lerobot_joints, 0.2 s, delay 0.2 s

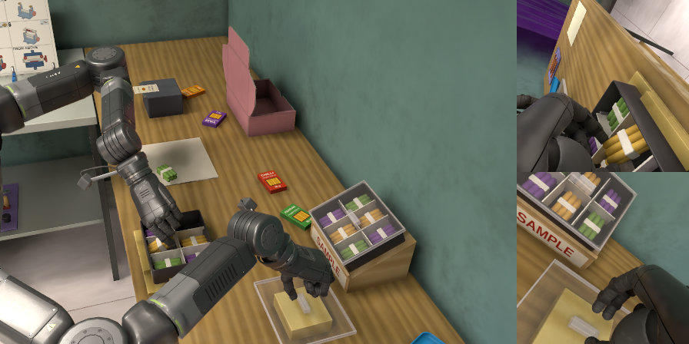R joints 95 51 -77 84 -115 66 -146, 652 -299 81, 4 0 -100, 100 4 4, 26, tips 15 26 125, 24 67 126, 7 67 125, -10 40 66, -22 39 60. L joints 107 25 -96 121 61 -50 13, 432 -60 64, 43 1 -90, -5 100 -2, 13, tips 15 -28 124, 16 -67 125, 7 -44 68, -10 -41 60, -22 -40 55. Torso joints 187. Base. Camera 332 -930 853, 26 77 -58, 95 -29 4
{"right_j1.pos": 94.8, "right_j2.pos": 50.6, "right_j3.pos": -77.1, "right_j4.pos": 84.4, "right_j5.pos": -114.7, "right_j6.pos": 65.8, "right_j7.pos": -146.0, "right_grip.pos": 27, "right_thumb_x.pos": 15.1, "right_thumb_y.pos": 25.8, "right_thumb_z.pos": 124.7, "right_index_x.pos": 23.5, "right_index_y.pos": 67.0, "right_index_z.pos": 125.6, "right_middle_x.pos": 6.5, "right_middle_y.pos": 66.7, "right_middle_z.pos": 124.9, "right_ring_x.pos": -9.9, "right_ring_y.pos": 40.1, "right_ring_z.pos": 65.8, "right_little_x.pos": -21.7, "right_little_y.pos": 39.2, "right_little_z.pos": 60.0, "left_j1.pos": 106.8, "left_j2.pos": 25.5, "left_j3.pos": -96.5, "left_j4.pos": 120.5, "left_j5.pos": 61.3, "left_j6.pos": -50.4, "left_j7.pos": 12.8, "left_grip.pos": 14, "left_thumb_x.pos": 15.0, "left_thumb_y.pos": -27.6, "left_thumb_z.pos": 124.3, "left_index_x.pos": 15.6, "left_index_y.pos": -67.4, "left_index_z.pos": 124.7, "left_middle_x.pos": 6.8, "left_middle_y.pos": -43.8, "left_middle_z.pos": 68.3, "left_ring_x.pos": -10.2, "left_ring_y.pos": -41.5, "left_ring_z.pos": 60.4, "left_little_x.pos": -21.6, "left_little_y.pos": -40.0, "left_little_z.pos": 55.2, "t1.pos": 186.6, "forward.pos": 0.0, "left.pos": 0.0, "turn_left.pos": 0.0}

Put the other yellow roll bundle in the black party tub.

{"right_j1.pos": 94.8, "right_j2.pos": 50.6, "right_j3.pos": -77.1, "right_j4.pos": 84.3, "right_j5.pos": -114.7, "right_j6.pos": 65.8, "right_j7.pos": -146.0, "right_grip.pos": 27, "right_thumb_x.pos": 15.3, "right_thumb_y.pos": 25.9, "right_thumb_z.pos": 124.7, "right_index_x.pos": 23.3, "right_index_y.pos": 67.2, "right_index_z.pos": 124.9, "right_middle_x.pos": 6.5, "right_middle_y.pos": 66.9, "right_middle_z.pos": 125.0, "right_ring_x.pos": -9.9, "right_ring_y.pos": 40.1, "right_ring_z.pos": 65.6, "right_little_x.pos": -21.5, "right_little_y.pos": 38.7, "right_little_z.pos": 59.7, "left_j1.pos": 106.1, "left_j2.pos": 25.5, "left_j3.pos": -96.7, "left_j4.pos": 120.8, "left_j5.pos": 60.1, "left_j6.pos": -50.3, "left_j7.pos": 13.2, "left_grip.pos": 18, "left_thumb_x.pos": 15.3, "left_thumb_y.pos": -24.4, "left_thumb_z.pos": 124.6, "left_index_x.pos": 15.5, "left_index_y.pos": -69.3, "left_index_z.pos": 124.9, "left_middle_x.pos": 6.7, "left_middle_y.pos": -43.8, "left_middle_z.pos": 68.6, "left_ring_x.pos": -10.4, "left_ring_y.pos": -41.1, "left_ring_z.pos": 60.5, "left_little_x.pos": -21.2, "left_little_y.pos": -40.0, "left_little_z.pos": 55.2, "t1.pos": 186.7, "forward.pos": 0.0, "left.pos": -0.2, "turn_left.pos": 0.0}
